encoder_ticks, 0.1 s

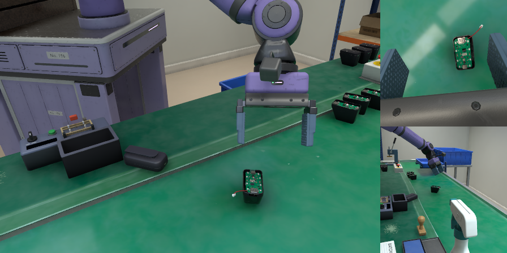R joints 52 74 33 54 -73 50 -98, 884 -677 142, 7 -51 -86, -99 -13 0, 94. Camera 878 -1100 413, -26 82 -51, 96 28 -5
2641,2893,2421,2665,1220,2613,933,94

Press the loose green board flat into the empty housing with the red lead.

done
